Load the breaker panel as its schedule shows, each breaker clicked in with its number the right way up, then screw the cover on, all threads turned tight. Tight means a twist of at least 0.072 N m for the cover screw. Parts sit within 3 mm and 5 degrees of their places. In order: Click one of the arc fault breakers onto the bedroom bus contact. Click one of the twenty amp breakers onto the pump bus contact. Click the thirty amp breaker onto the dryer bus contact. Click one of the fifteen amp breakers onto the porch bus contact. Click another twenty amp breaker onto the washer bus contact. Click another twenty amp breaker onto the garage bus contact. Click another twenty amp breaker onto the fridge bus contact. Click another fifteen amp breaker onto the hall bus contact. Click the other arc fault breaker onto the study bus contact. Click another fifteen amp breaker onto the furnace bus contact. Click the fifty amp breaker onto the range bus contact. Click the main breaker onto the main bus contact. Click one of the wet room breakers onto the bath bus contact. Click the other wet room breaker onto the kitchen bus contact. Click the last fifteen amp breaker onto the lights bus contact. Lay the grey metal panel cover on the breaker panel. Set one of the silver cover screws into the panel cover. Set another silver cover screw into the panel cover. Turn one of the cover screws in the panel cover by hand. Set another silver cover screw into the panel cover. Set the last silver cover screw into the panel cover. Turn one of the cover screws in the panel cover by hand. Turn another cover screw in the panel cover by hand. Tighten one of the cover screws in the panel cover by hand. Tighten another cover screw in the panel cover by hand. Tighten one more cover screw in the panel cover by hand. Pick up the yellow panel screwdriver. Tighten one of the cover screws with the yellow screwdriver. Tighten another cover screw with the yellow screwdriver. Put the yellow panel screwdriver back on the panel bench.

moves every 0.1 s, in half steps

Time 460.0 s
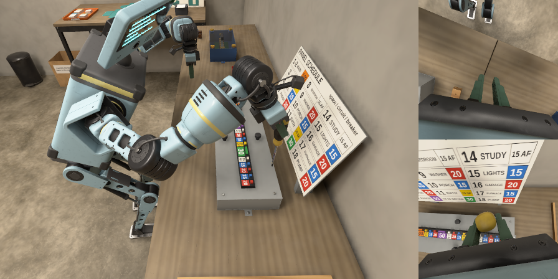C543 R550612375547587513526501403032e464609352 L475648531500600500485500599020e440610598

R502514395
R502524421499498498500e480506480
R501518457e486504485
hold
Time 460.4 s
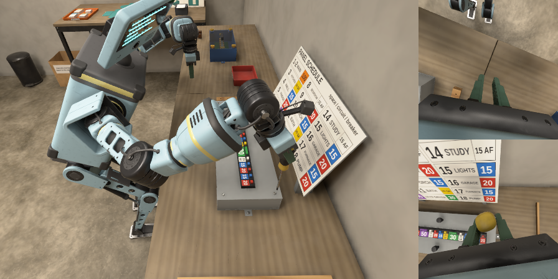C543 R550616358547587514528500404032e460611348 L475648531500600500485500599020e440610598

hold
hold
hold
R500500500
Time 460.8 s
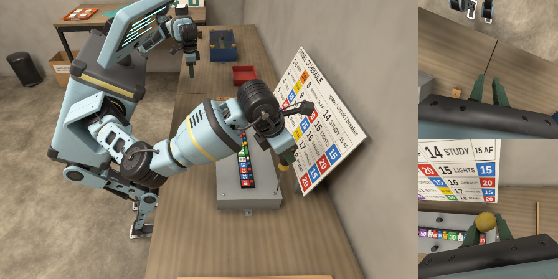C543 R550616358547587514528500404032e461611348 L475648531500600500485500599020e440610598

R498508501
R495520503498500501500
R495528503
R498530501
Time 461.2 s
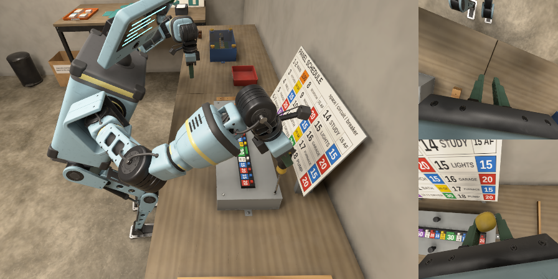C543 R550619359547587513528499404032e459613346 L475648531500600500486500599020e440610598

R502524499501510502500
R503518498501530502500
R503518498501544502500
R502518496502548503500
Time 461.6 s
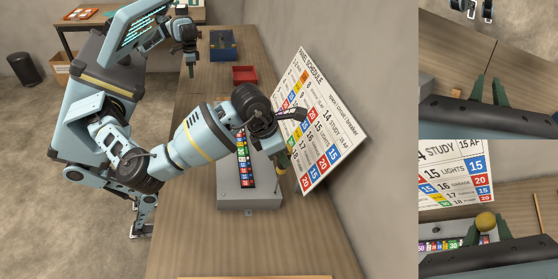C543 R549620358550587502505499400032e458614345 L475648531500600500486500599020e440610598

R504518495502548503500
R502516496502548503500
R502516496502548503500e511492510
R502518496502550503500
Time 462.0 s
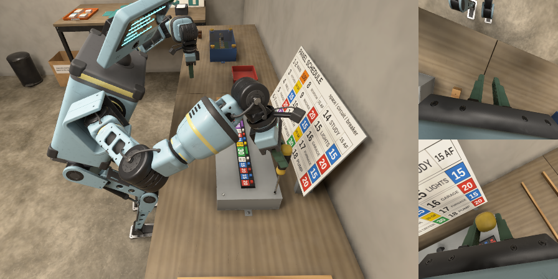C543 R549620358548587486471500404032e460613347 L475648531500600500485500599020e440610598

R502518496502550503500
R502518496502550503500
R501518494502540503500
R502518496502522503500
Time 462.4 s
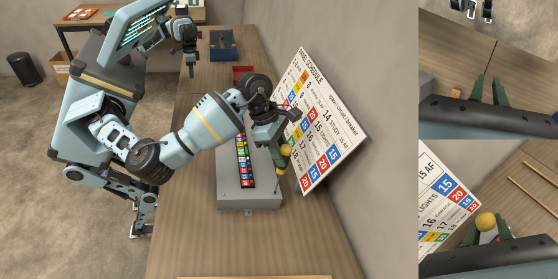C543 R549620358542587473446500416032e463611350 L475648531500600500485500599020e440610598

hold
hold
R502496496502494503500
R498476494504490502500
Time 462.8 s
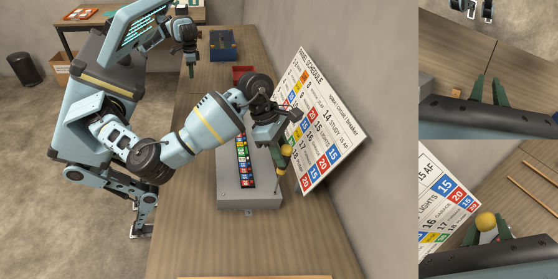C543 R549620357541587474446500416032e464611351 L475649531500600500485500599020e440610598

R477468475512504492500
R450478456521524482500
R429494434534542476500
R417508425542550473500
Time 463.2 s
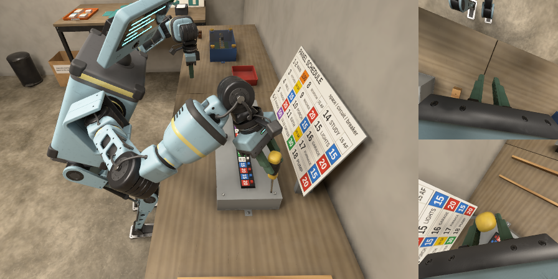C543 R538616347549585481432524431032e454614342 L475648531500600500485500599020e440610598

R405522421550558471500
R396530422557562471500
R392540427563562472500
R393548433565560473500e345554468 Le500498500
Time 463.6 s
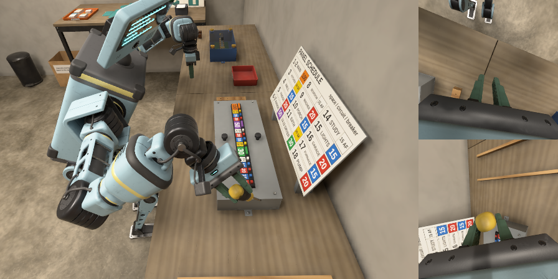C543 R516624331561579491421559484032e425624329 L475648531500600500485500599020e440610598

R397560442568560476500e345562487
R403574455571558478500e356566504
R411586469574556482500e361568520
R421594479576554482500e374570533
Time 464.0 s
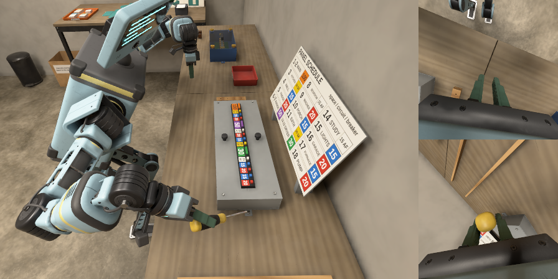C543 R496640322572570502438562549032e394638329 L475648531500600500485500599020e440609598

R435600494576550485500e389570542
R448600507575546488500e413568546
R462590519570540491500e425544543
R475580523565534494500e440524536
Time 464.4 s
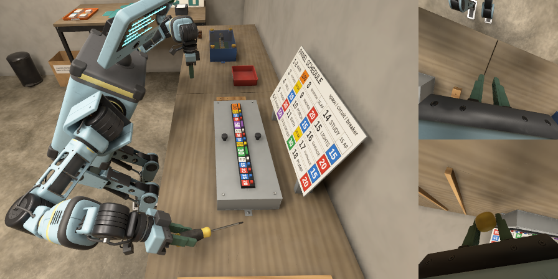C543 R486661325580559512466527590032e373651338 L475648531500600500485500599020e440610598

R482568523559528496500e455504526
R489556524550524497500e467496519
R492540514531514500500e476490511
R496524505e489488502
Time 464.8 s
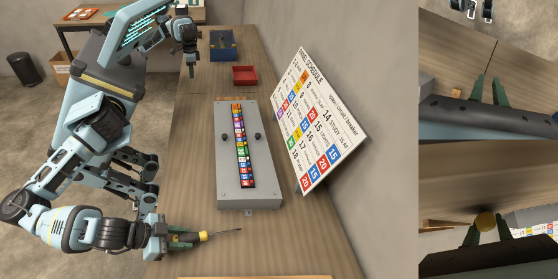C543 R484672329583553517480499598032e366651342 L475648531500600500486500599020e440609598

R500510500500500500500
hold
hold
R500500500
R500500500500500500526
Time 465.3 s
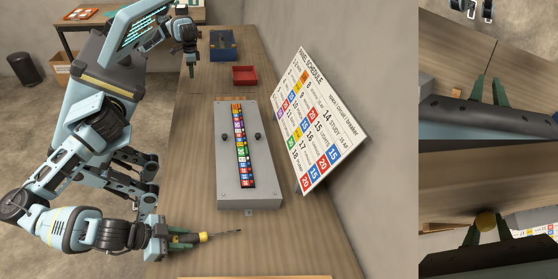C543 R484673329583554517480499598032e365650342 L475648531500600500485500599020e440610598

hold
hold
hold
hold
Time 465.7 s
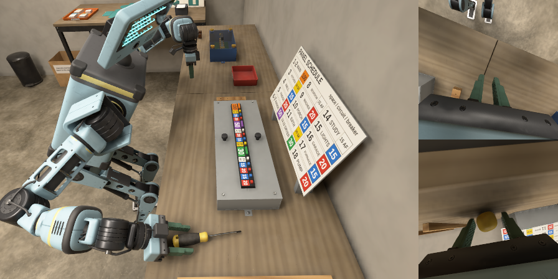C543 R484672329583554517480499598058e365650342 L475648531500600500486500599020e440610598

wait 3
R500498500
R497484499
R492464498
R482440497
